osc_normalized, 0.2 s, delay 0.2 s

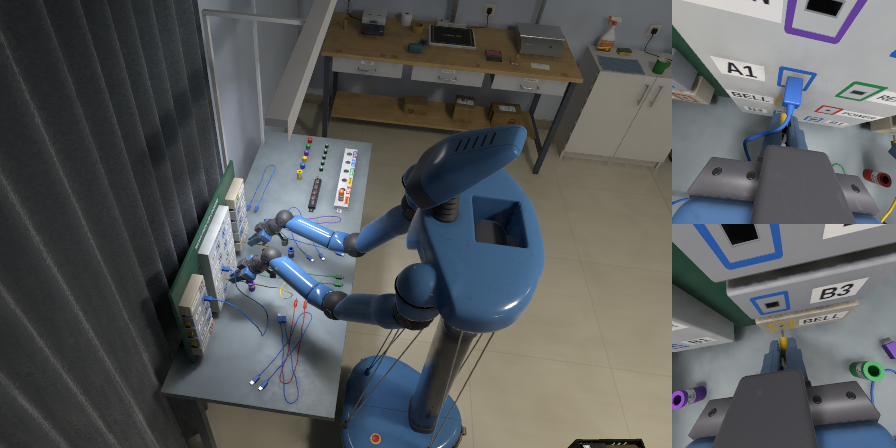R 729 -368 83, 67 0 -74, 0 -100 0, 11. L 729 -112 146, 70 0 -71, 0 -100 0, 11. Base. Camera 240 1045 1686, 6 -70 -71, -99 -14 5

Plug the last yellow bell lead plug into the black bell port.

[0.000, 0.000, 0.000, 0.000, 0.000, 0.000, 1.00, 0.000, 0.000, 0.000, 0.000, 0.000, 0.000, 1.00, 0.000, 0.000, 0.000]
